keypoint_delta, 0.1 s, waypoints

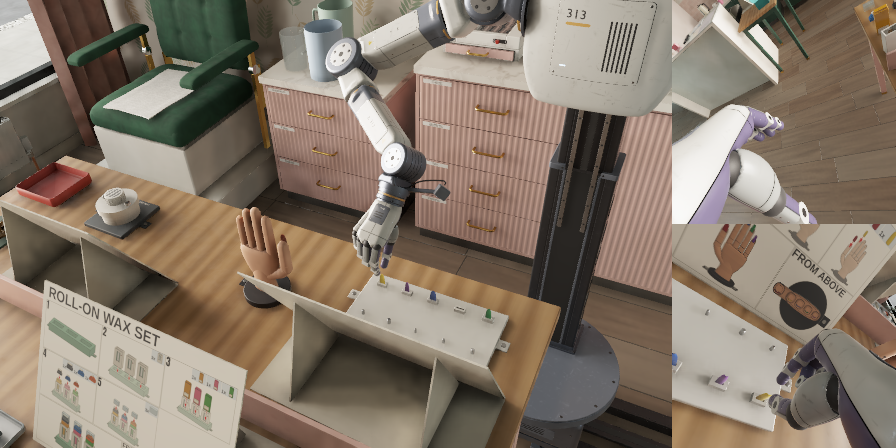R 25 849 908, -4 100 -7, -60 -8 -80, 4, tips 14 33 124, 16 61 125, 6 44 74, -10 41 66, -21 39 60. L 506 482 654, 0 100 0, 17 0 99, 96, tips 15 12 123, 21 -106 124, 4 -106 125, -13 -107 122, -28 -104 102. Base. Camera 913, -5 62 78, 100 8 0

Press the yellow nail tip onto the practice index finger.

R501520500505501503499500496t500500500i500501500m500500500l500500500 L501500500499500500497500500 B500500500
